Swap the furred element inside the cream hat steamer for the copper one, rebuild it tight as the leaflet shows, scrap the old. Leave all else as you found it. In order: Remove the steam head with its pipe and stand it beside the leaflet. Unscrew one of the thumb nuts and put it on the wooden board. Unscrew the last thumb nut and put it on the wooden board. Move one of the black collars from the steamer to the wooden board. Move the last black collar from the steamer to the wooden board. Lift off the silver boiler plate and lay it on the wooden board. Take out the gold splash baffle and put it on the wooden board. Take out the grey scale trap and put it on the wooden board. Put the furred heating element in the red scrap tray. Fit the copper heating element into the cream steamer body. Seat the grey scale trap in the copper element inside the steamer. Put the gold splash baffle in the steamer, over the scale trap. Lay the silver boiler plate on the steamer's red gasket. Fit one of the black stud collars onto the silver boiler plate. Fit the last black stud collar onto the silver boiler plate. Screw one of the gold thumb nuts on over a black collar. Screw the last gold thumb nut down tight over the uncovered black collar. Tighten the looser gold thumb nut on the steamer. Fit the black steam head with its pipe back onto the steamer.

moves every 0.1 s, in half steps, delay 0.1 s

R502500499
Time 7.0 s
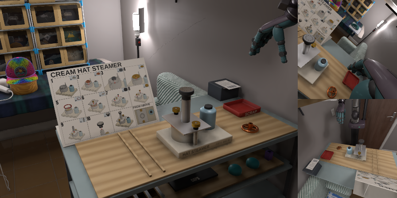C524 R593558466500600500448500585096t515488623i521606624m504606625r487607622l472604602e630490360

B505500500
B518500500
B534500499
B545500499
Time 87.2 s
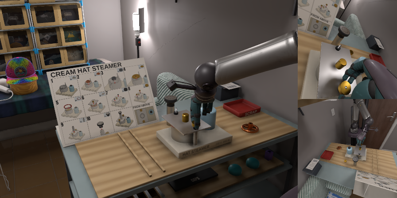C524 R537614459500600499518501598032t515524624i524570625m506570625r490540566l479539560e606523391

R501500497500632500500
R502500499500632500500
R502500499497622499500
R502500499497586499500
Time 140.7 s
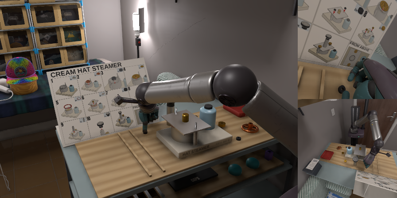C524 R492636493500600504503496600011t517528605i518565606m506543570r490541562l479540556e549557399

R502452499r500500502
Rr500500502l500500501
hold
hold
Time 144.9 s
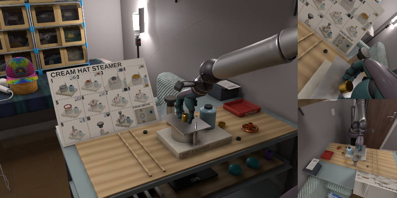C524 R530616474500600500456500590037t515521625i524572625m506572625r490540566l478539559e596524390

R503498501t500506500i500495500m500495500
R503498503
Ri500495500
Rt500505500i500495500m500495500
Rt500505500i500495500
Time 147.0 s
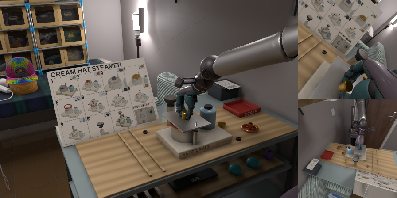C524 R530613474500600500456500590018t515530624i524563626m506563625r490541557l478541552e598524390

R502472499r500501499l500501499
R502472499
R502472499
R501466497t501514496r499501499
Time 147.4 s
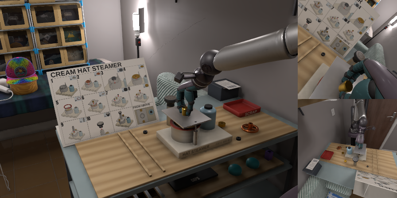C524 R530609474500600500456500590018t515530624i524563626m506563625r490542556l478542551e600524390

R496460495
R478458485
R457460477
R435474465
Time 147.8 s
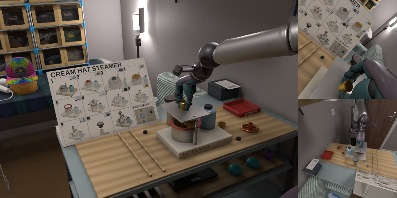C524 R528603473500600500456500590018t515530624i524563626m506563625r490542556l478542551e601523389

R418490457e452510490
R412508453e441516488
R412520453e434520487
R416532456
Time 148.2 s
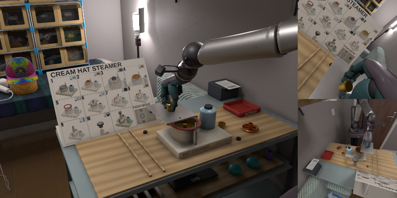C524 R514602466500600500456500590018t515530624i524563626m506563625r490542556l478542551e595525388

R421542458
R427554462
R432564464
R441576469
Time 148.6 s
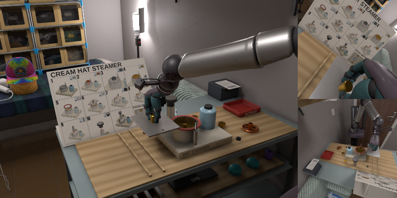C524 R499610459501600500456500590018t515530624i524563626m506563625r490542556l478542551e583529386

R451582473
R463584479
R477580486
R488570492500498500500
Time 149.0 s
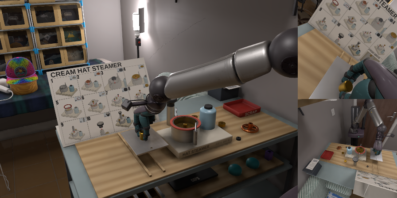C524 R491625455500600500456500590018t515530624i524563626m506563625r490542556l478542551e572535384

R496558495
R499544498
R501532497
R504516498
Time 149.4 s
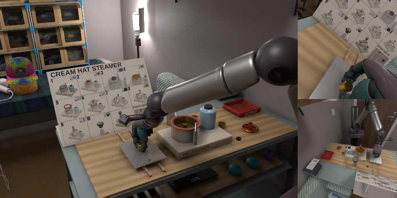C524 R489635454501600500455500589018t515530624i524563626m506563625r490542556l478542551e566539384

R504506498
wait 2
R502500499t500507498i499495498m500497499
Rt500499500i500499500m500499500
Rt500498500i500502500m500502500
Rt500496500i500505500m500505500
R504500498t500493500i500509500m500509500r500499502l500499501
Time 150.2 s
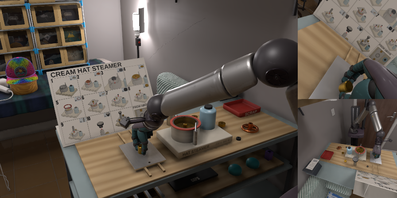C524 R489637454500600500455500589020t515529625i524564626m506563625r490542556l478542551e565540384

Rt500493500i500509500r500498506l501498505
Rt500494500m500503501r500500505l500498503
Rr500499503l501498505
R503490501t501500500i500502499m501499500r500500502l500500503
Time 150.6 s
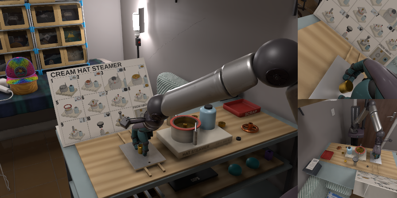C524 R489637454500600500455500589035t515522624i524572626m506572625r490541560l478540554e565540384

R503476501t500501500r500500502
R502460499t500502500i500498500r500500502l500500502
R502454499r500500502
R502460499i500497501r500500502
